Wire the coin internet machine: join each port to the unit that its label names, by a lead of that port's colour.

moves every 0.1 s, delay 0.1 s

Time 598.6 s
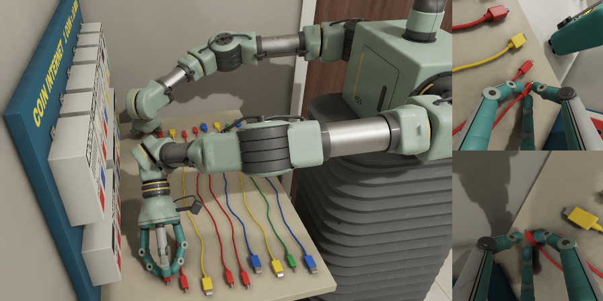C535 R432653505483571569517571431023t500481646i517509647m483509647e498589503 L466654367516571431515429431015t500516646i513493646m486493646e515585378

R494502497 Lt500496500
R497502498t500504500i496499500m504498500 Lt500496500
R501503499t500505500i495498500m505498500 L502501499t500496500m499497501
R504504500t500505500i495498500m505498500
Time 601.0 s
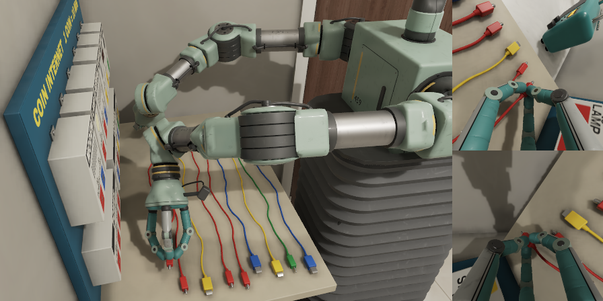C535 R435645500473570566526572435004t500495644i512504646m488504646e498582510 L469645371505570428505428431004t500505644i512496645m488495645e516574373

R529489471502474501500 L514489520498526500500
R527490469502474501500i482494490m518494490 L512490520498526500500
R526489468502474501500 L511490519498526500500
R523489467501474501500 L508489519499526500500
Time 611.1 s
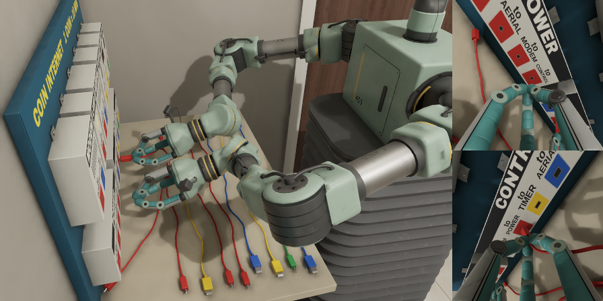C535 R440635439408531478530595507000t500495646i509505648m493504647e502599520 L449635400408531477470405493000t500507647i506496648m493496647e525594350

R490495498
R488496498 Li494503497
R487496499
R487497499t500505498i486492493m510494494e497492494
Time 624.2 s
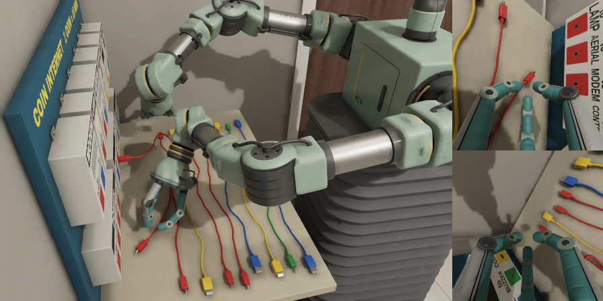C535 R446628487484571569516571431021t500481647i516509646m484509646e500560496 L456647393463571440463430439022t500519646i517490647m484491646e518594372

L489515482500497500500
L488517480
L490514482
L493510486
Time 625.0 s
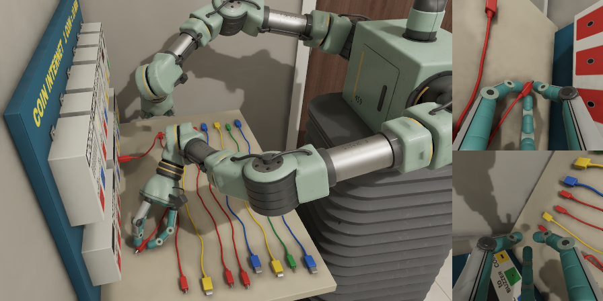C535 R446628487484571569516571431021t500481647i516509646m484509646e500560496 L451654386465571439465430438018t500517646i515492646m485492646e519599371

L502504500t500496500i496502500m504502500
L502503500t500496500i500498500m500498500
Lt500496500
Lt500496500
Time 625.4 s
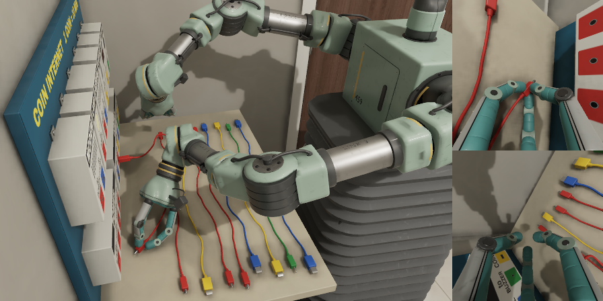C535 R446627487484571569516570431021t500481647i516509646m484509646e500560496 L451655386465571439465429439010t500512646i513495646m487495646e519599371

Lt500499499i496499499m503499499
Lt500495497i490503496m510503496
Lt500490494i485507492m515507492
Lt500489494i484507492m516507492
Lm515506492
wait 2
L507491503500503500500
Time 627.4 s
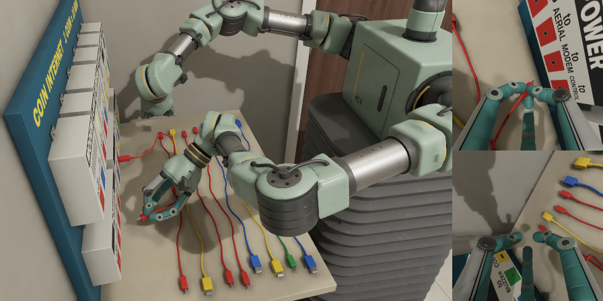C535 R446628487484571569516571431021t500481647i516509646m484509646e500560496 L454641396434565463443424469005t500507644i511496645m489496645e523593355

L495483508499518502500t500495498m518505490
L494483506499514502500
L493483504500512502500i482505490
L494487502
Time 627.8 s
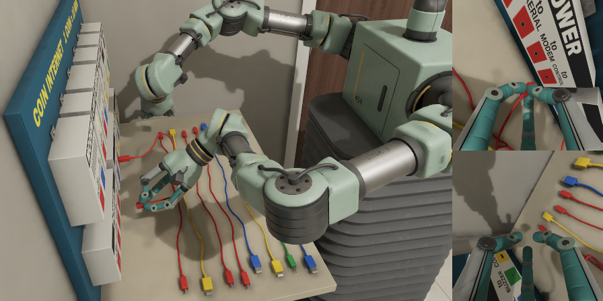C535 R446628487484571569516571431021t500481647i516509646m484509646e500560496 L453636399426563476440422481005t500507644i511496645m489496645e525591350

L497492501500505501500m518504490
Li482504490
Lt500496498
hold
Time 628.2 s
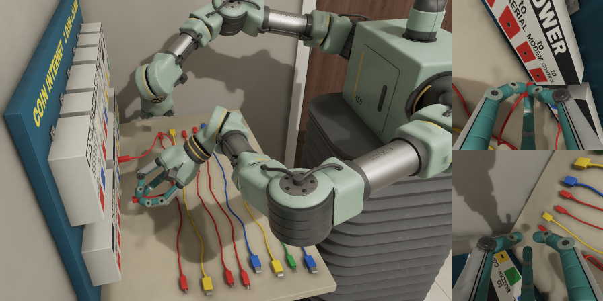C535 R446628487484571569516571431021t500481647i516509646m484509646e500560496 L451633400424562481440422485005t500507644i511496645m489496645e526590348

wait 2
Lm518504490
L501499501i482504490
hold
Lt500497498
L501499501m518503490
hold
Lt500497499
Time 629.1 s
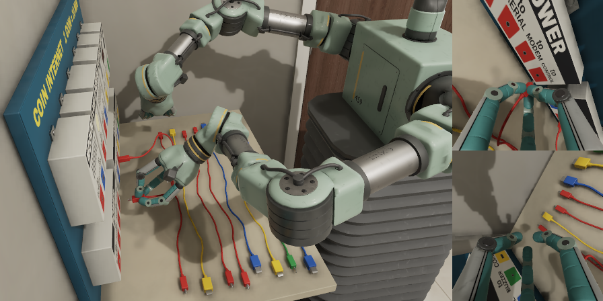C535 R446628487484571569516571431021t500481647i516509646m484509646e500560496 L451633400424562482440422485005t500507644i511495645m489495645e526590348

hold
L501499500500499500500
L497499500500498499500
L493499499500497498500m519504490
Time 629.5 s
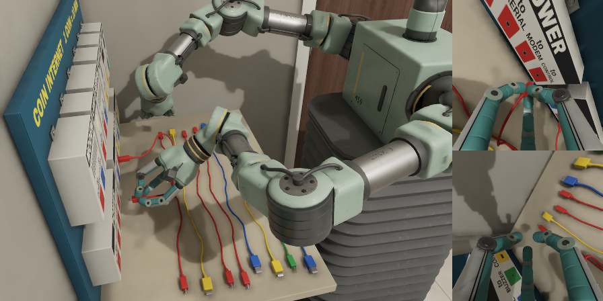C535 R446628487484571569516571431021t500481647i516509646m484509646e500560496 L451633400424562481440422485005t500507644i511495645m489495645e526590348

L490499499t500498499
L490499499i481504489
L491499498
L492498498
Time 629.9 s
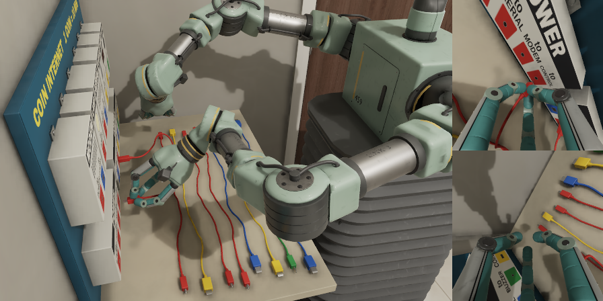C535 R446628487484571569516571431021t500481647i516509646m484509646e500560496 L448634400426564480439423484005t500507644i511495645m489495645e525590350

L493498497
L494498498
L494498498
L494498497t500499499i481504489
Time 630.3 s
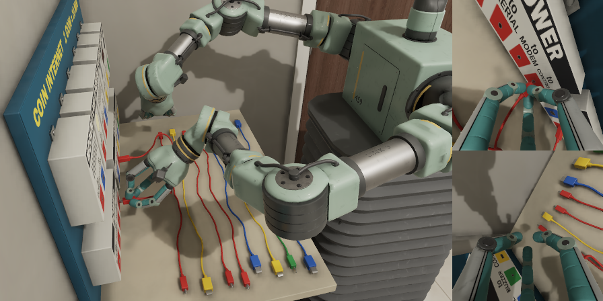C535 R446627487484571569516571431021t500481647i516509646m484509646e500560496 L445634399426564480438423484005t500507644i511495645m489495645e525590350

L495498497t500499500
Lm519504489
hold
hold
L496498497
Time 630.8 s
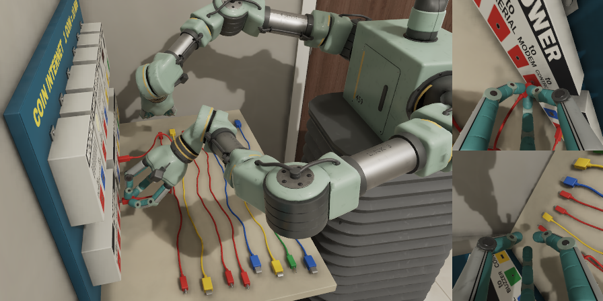C535 R446627487484571569516571431021t500481647i516509646m484509646e500561496 L445633399426564480438423484005t500506644i511494645m489494645e524590351

Lt500501500
L495497496
L494498496
L493498496
L493498495
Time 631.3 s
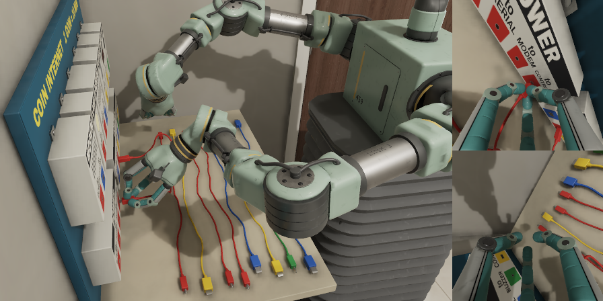C535 R446627487484571569516571431021t500481647i516509646m484509646e500561496 L444633399426564480438423484005t500506644i511493645m489493645e524589351

L494498496
Li481506489
hold
Lt500494497i486510492m515510492
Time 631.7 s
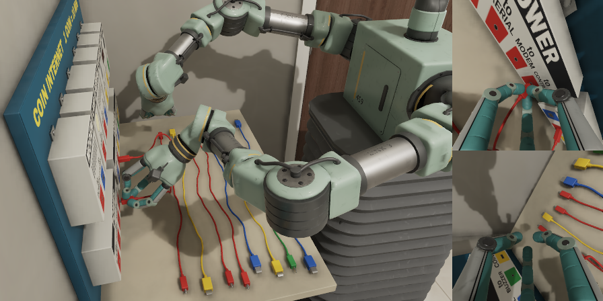C535 R447627487484571569516571431021t500481647i516509646m484509646e500561496 L444633399426564480438423484006t500507644i511492645m489492645e524589351

hold
hold
L498499498
L497498497t500493496i480508488m521509488
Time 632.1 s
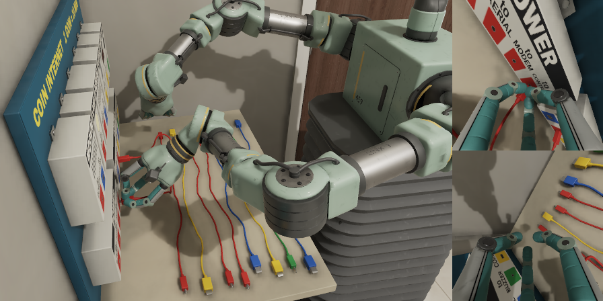C535 R446628487484571569516571431021t500481647i516509646m484509646e500561496 L443633398426564480438423484002t500503642i511497644m488497645e524589351

L496498496t500492495i478509487m522509486
L494498496i478509486
L494498495
L494499495
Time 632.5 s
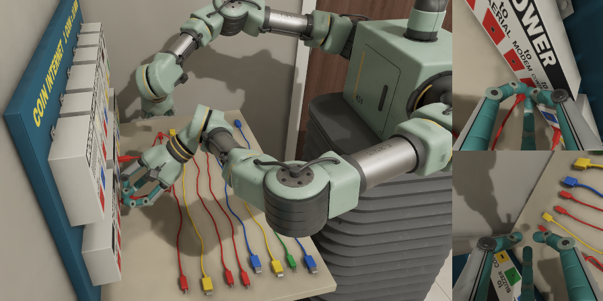C535 R446627487484571569516571431021t500481647i516509646m484509646e500561496 L443632398426564480438423484001t500502642i511497644m489497645e524589351

L494499495
Lm522510486
hold
hold
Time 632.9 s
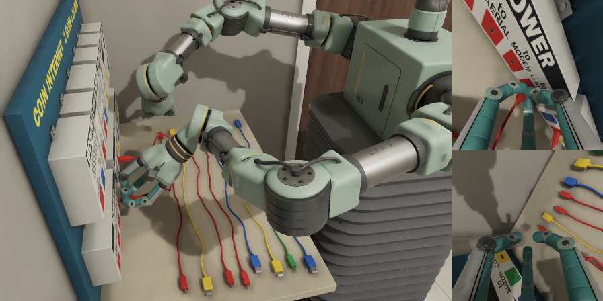C535 R447627487484571569516571431021t500481647i516509646m484509646e500561496 L442632398426564480438423484001t500502641i511497644m489496645e524589351

L497500497
L498499498t500495497i479508487m521509487
L499499499
L500499499499500502500t500496498i484506491m516507491
L500499499499500503500t500499499i494502497m506502497
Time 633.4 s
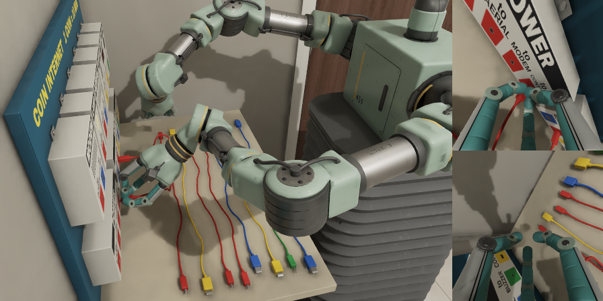C535 R446628487484571569516571431021t500481647i516509646m484509646e500561496 L442632398426564480438423484001t500502641i511497644m489497645e524589351

L500499499t500501500i501500500m499500500
L500499499499499503500t500502500i501499500m498499500
L500499499499499503500t500504500i502499500m498499500
L502499500t500505501i503498500m497498500
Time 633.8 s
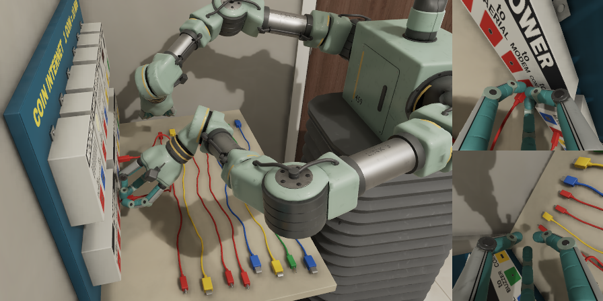C535 R446628486484571569516571431021t500481647i516509646m484509646e500561496 L442632398424562479440421484005t500504641i513496645m486496645e524589351

Lt500511503i505495501m495495501
Lt500511504i504496501m496495501
Lt500510503i502496501m499497501
Lt500509503i501498501m500498501
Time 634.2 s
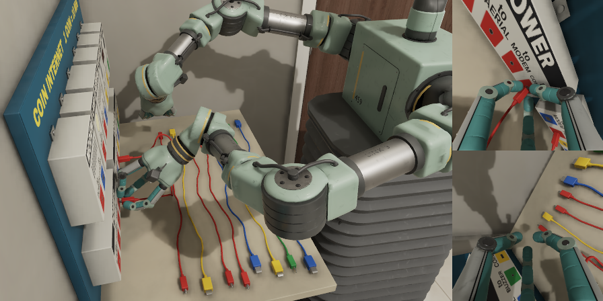C535 R446627487484571569516571431021t500481647i516509646m484509646e500560496 L442632398423561479441420484018t500513644i517492646m482491646e524590351

Lt500510504
Lt500510504
L504498501500501501500t500511504
L509499502500502502500t500512504
L516501504500502503500t500513505
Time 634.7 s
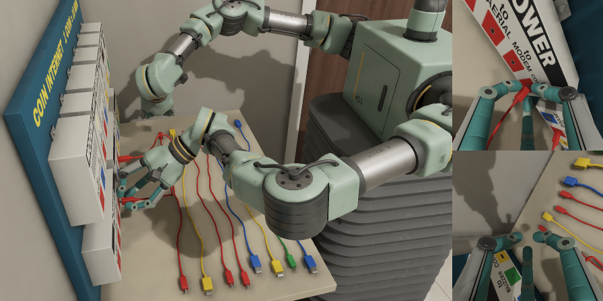C535 R446627487484571569516571431021t500481647i516509646m484509646e500560496 L443632398423561479441420485021t500516644i518490646m482490647e524590351

L522504505500502503500t500502503i497501500m504502500
L521506504499501504500t500495500i496502500m505503500
L518507504498501506500t500490498i496502500m505503500
L511506503498500508500t500491498i496502500m505503499
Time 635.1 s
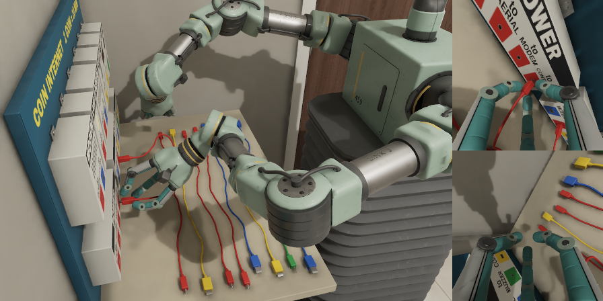C535 R446628486484571569516571431021t500481647i516509646m484509646e500560496 L447633399421558481444419486022t500521648i516491646m485491647e526592348

L506505502498500509500t500493499i496502500m505503499
L503504501498500510500t500495500i496502500m505503500
L502502500497500512500t500496500i496502500
L501501500497500513500t500499500i496502500m505502500
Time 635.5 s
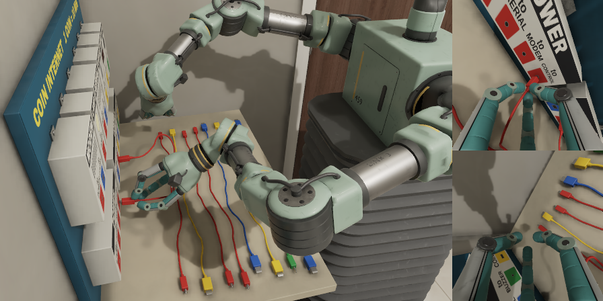C535 R446628487484571569516571431021t500481647i516509646m484509646e500560496 L450635400416551480450414488008t500512646i511493647m490495647e527596348

L501500500497500513500t500501500i496503500m505503500
L500498500497500513500i495503500m501501499
L499497500497500513500t500496498i495503497m506504496
Lt500493497i492505495m509505494
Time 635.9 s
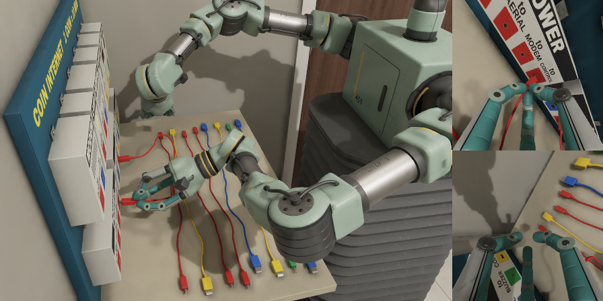C535 R446627487484571569516571431021t500481647i516509646m484509646e500560496 L450636400411539478462408491005t500511647i509495648m492495648e528601348

hold
L498497499499500503500
Li493503496
hold
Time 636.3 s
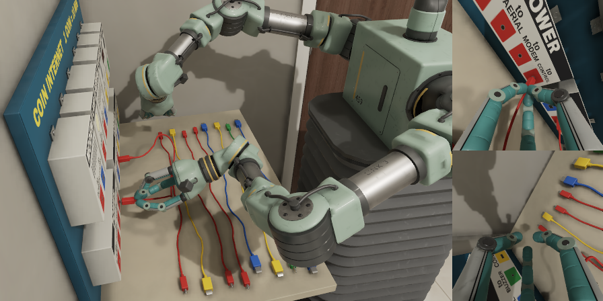C535 R446627487484571569516571431021t500481647i516509646m484509646e500560496 L450635400408532478469405492000t500506645i508496646m492497646e528603349

hold
L498496499
L497495498
L496495497
L494494496
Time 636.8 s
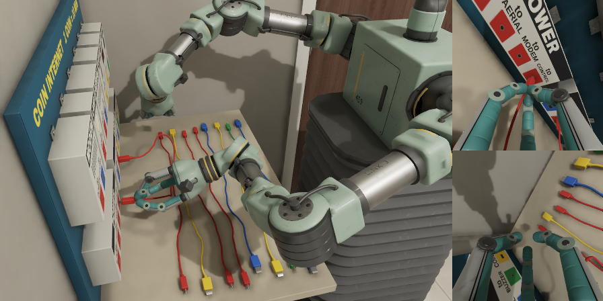C535 R446627487484571569516571431021t500481647i516509646m484509646e500561496 L450635400408531478469405493000t500506645i509496646m492497646e528603349

L492495496
L491495495t500498499i492503496m509504496
L490497495t500497499i491504496m510504496
L489497494t500496499i490505495m511505495
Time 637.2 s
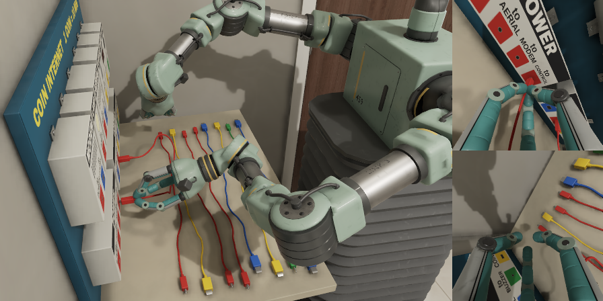C535 R447627487484571569516571431021t500481647i516509646m484509646e500561496 L449634400408531478469405493000t500506644i509496646m492497646e528602348

L489498494t500496498i488505494m512506494
L488497493t500496498i487506493m513507493
Lt500495497i486507492m514508492
Lt500494497i485508492m515508491
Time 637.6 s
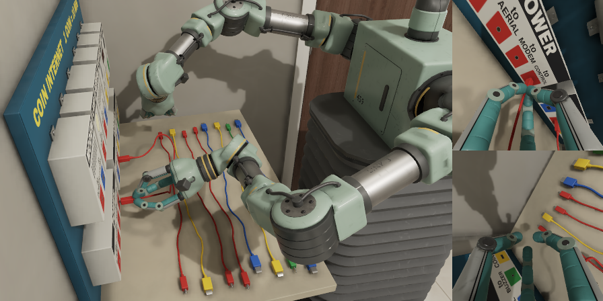C535 R447627487484571569516571431021t500481647i516509646m484509646e500561496 L449634400408532479469405493000t500504644i509496646m492496646e528602348

Lt500499499i491505495m510505495
Lt500500501i492504496m508504496
hold
hold
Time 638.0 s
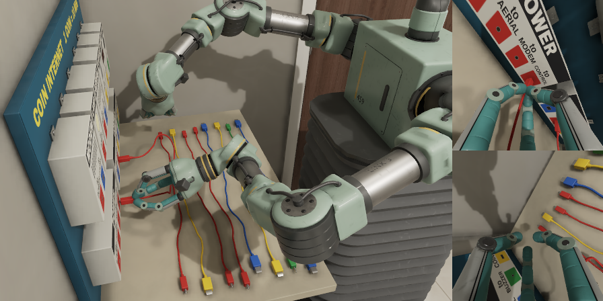C535 R447627487484571569516571431021t500481647i516509646m484509646e500561496 L448634400408532479469405493000t500504644i509495646m492496646e528601348

L489497493
L487498492
L486497492
L488497493
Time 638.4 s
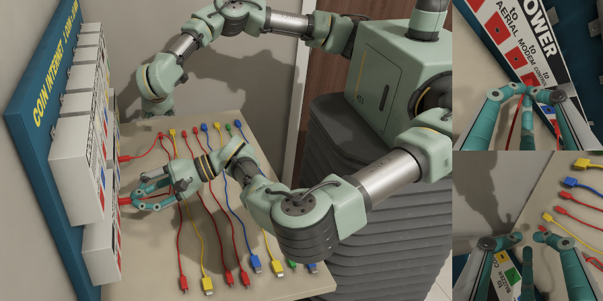C535 R447627487484571569516571431021t500481647i516509646m484509646e500561496 L447634399408532479469405493000t500504644i509495646m492495646e528601348

L487497491
hold
hold
hold
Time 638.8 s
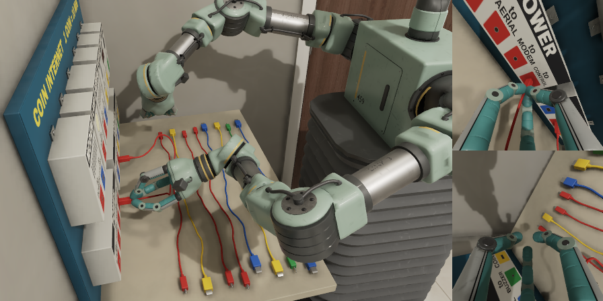C535 R447627487484571569516570431021t500481647i516509646m484509646e500561496 L447634399408532479468405493000t500503644i509494646m492495646e528601348

hold
L494498496
L500499499t500501500i492505497
L501499500t500505501i496503498m505503498
L502499501t500511502i502499500m497499500
Lt500514502i507495500m492495500
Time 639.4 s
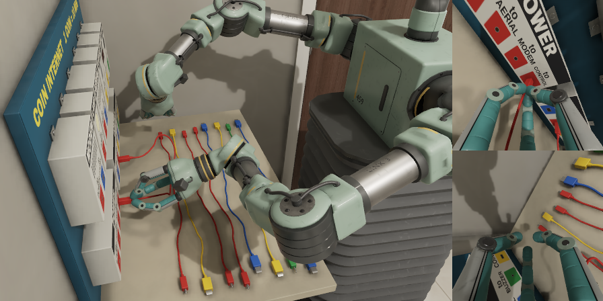C535 R446628487484571569516570431021t500481647i516509646m484509646e500561496 L447634399408532478469405493000t500505644i509495646m492496646e528602349

Lt500511502i507495501m492494501
Li506496501m493495501
Lm497498500
R502498501 Li501499500
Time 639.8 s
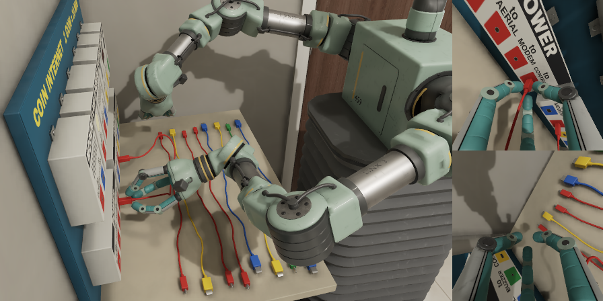C535 R446628486484571569516571431021t500481647i516509646m484509646e500560496 L447634399408531478470405493021t500519647i516491646m484491647e528602349

hold
hold
L503498500
L505498501
L508497502
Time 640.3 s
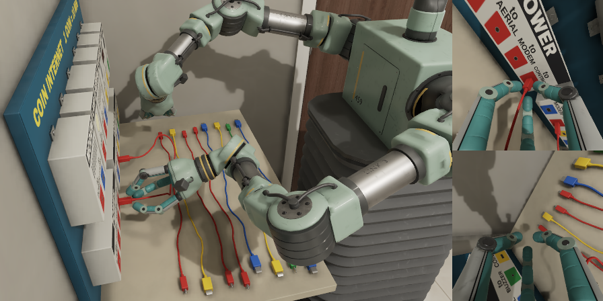C535 R446628487484571569516571431021t500481647i516509646m484509646e500560496 L448634399408531478470405493023t500519647i517490646m483490646e528602349

L511497503
Rt500499500m499501500 L514495503
R502495501 L516493504501500495500
R502492501 L518489504502499490500
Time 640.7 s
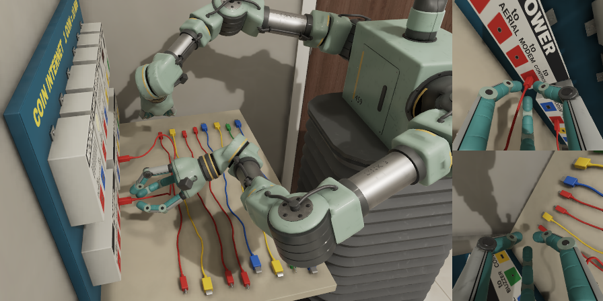C535 R446628487484571569516571431022t500481647i516509646m484509646e500560496 L450634400408531478470405493023t500519647i517490646m483490646e528603348

R503488501 L523485506504499484500e496483498
R504486501 L529482507505498479500
R505486501499500500500 L533481508506497476500
R506488501497501500500 L534483507507495475500
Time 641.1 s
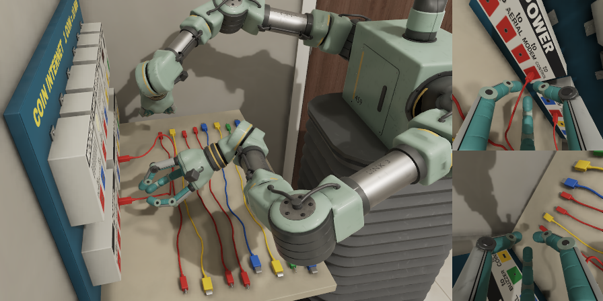C535 R447625487484571569516571431023t500480647i516509646m483510646e500559497 L456631401413543478458410489023t500519647i517490646m483490646e528600348

R505493500496501499500 L531488505507491477500
R504500500494500499500 L526494501507486479500
R503508499493500498500 L519499496506481483500
R502514498493500498500 L512503490505477487500
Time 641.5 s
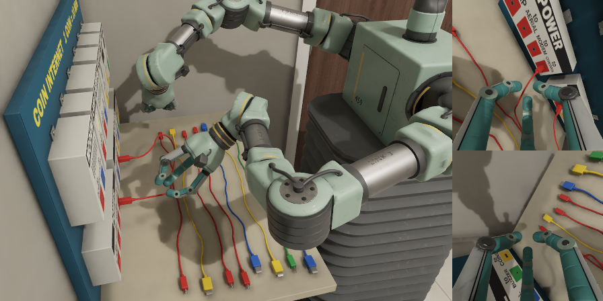C535 R448623487485573566516568429023t500480647i516509646m483510646e501556499 L465627403427564476439423479023t500519647i517490646m483490646e525592349

R502518497494500499500 L508505486504475490500
R502520497 L505506484503474493500
R501520496498500500500 L504507481503473495500
R500520498500500500500 L503507479503472496500
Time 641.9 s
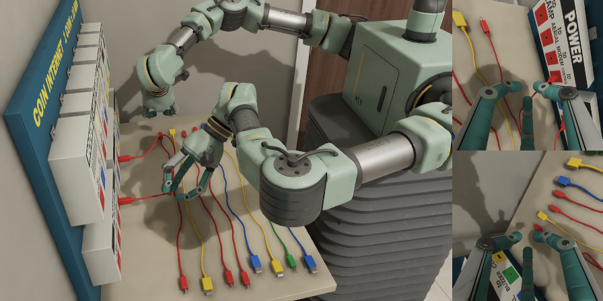C535 R448628486486578561517563424023t500480647i516509646m483510646e500559501 L469629399443574464438433460023t500519647i517490646m483490646e523585353

R499519499501501500500 L502507477503472496500
R498519502 L501507475504472496500
R497518504502501501500 L500507473504473497500
R496516506 L499507473503473498500
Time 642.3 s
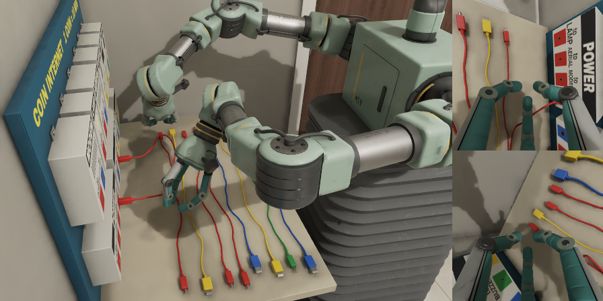C535 R447634485486577562517563424023t500480647i516509646m483510646e499564500 L469632392458577452449437442023t500519647i517490646m483490646e521579356

R497515506 L500507473502473499500
R498514505 L501507475501472500500
R499514503502500500500 L502507478499472501500
R500513501503500500500 L503507481496472501500
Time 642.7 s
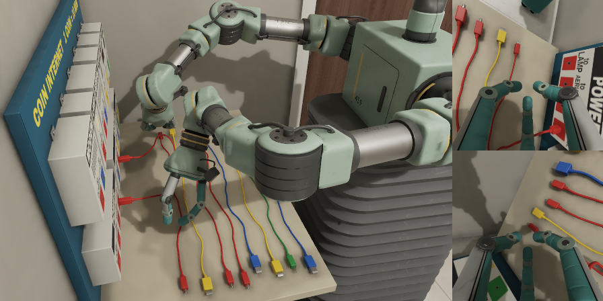C535 R446639487486576563516564425023t500480647i516509646m483510646e498568499 L470635384474580445466439428023t500519647i517490646m483490646e521576357

R501511499504500501500 L504509484494473501500
R502509498504499501500 L505510487492474501500
R503508498504499501500 L506513488492475501500
R503506498504499501500 L507516489492476501500
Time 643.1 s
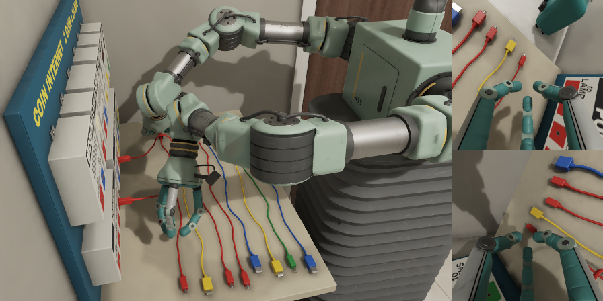C535 R446644487486574565516567427023t500480647i516509646m483510646e498571497 L471638378491577437488436424023t500519647i517490646m483490646e519574363

R503506498 L506518489493478501500
R503506498503500501500 L506519489495481500500e494520519
R502506499 L504518489497484500500
R502505500502499501500 L503516491498487500500
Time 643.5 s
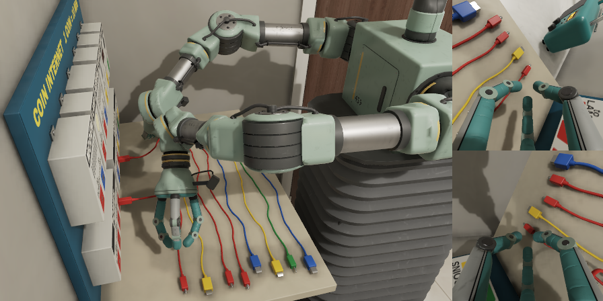C535 R446646487485572568516569430023t500480647i516509646m483510646e498573495 L473643375506572430506430429023t500519647i517490646m483490646e517576370

R502503500 L503511493
hold
R502500500500500500500
hold
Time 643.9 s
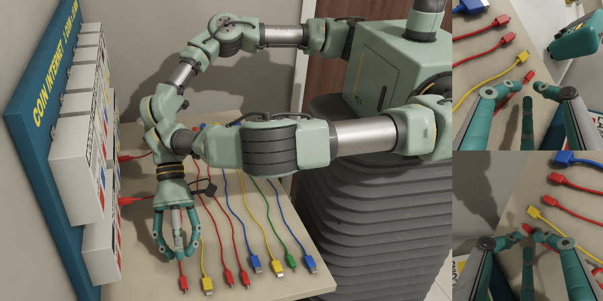C535 R446647487484571569516571431023t500480647i516509646m483510646e498574494 L473647372514570430514429431023t500519647i517490646m483490646e516580372

hold
R501498500
R501499501 L501500499501499500500
R501504507500499500500 L502504492501497500500
R500509513500497500500 L504509484500495500500
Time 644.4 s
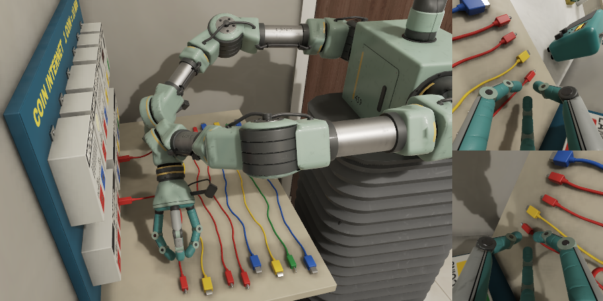C535 R446648487484571569516571431023t500480647i516509646m483510646e498575494 L473648372514571431514429431023t500519647i517490646m483490646e516580372

R499514519 L506514477500495500500
R498515521500497500500 L507516475500495500500
R498514519 L506514478
R499510514 L505510483
